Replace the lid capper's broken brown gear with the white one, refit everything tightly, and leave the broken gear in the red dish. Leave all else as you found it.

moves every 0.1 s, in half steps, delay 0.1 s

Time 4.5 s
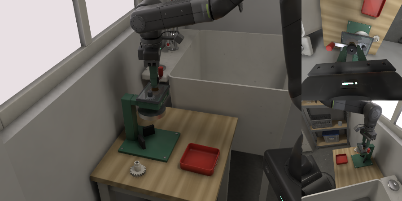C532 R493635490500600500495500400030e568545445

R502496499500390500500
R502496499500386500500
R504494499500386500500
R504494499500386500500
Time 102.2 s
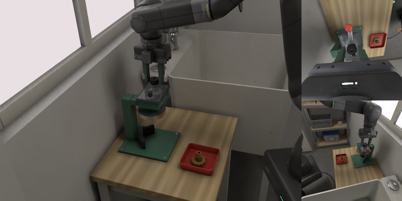C532 R493635490500600500594500465040e568545445

R501498497500386500500
R504498499500412500460
R504498499500458500500
R502498499500488500500
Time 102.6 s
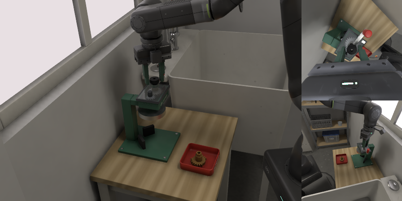C532 R493635490500600500594500533040e568545445

hold
hold
hold
R502500499500524500500
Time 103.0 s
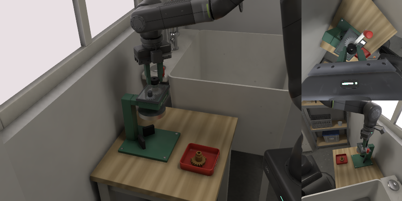C532 R493635490500600500594500535030e568545445

R502500499500562500500
R502500499500588500500
R502500499500596500500
R502500499500598500500
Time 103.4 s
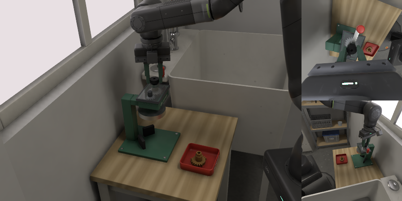C532 R493635490500600500599500488030e568545445

R502500499500600500500
R502500499500600500500
R502500499500598500500
R502500499500588500500
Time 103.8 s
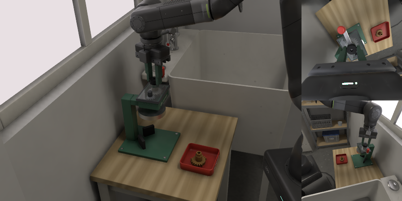C532 R493635490500600500566500425030e568545445

R502500499500574500500
R502500499500550500500
R502500499501526502500
hold
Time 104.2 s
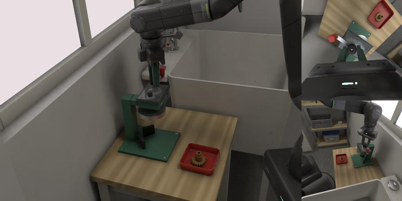C532 R493635490500600500527500404031e568545445

hold
R502498499500502500517
hold
hold
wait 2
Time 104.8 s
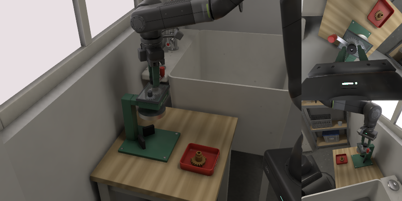C532 R493635490500600500526500403047e568545445

hold
R501496497
R503476497
R503450497
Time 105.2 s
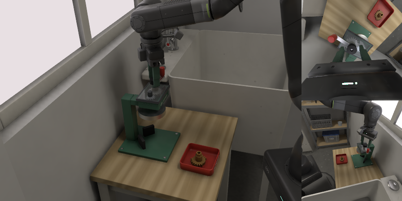C532 R493635490500600500525500403048e568545445

R502428499
R502420499
R502428499
R502442499
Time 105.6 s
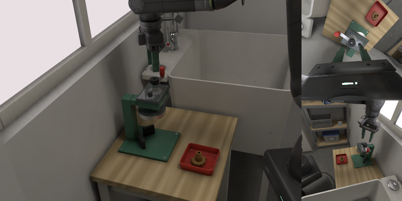C532 R493620490500600500525500403048e571543444

R502468499
hold
R501498497
hold
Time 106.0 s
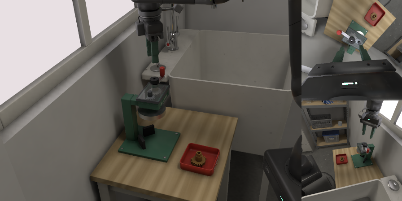C532 R493614490500600500525500403048e573543443

hold
hold
hold
hold
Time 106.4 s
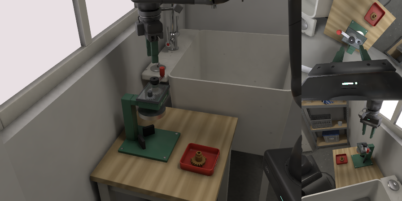C532 R493614489500600500525500403048e573543443

hold
hold
hold
hold
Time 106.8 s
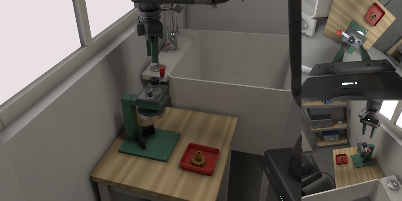C532 R493614489500600500525500403048e573543443

done
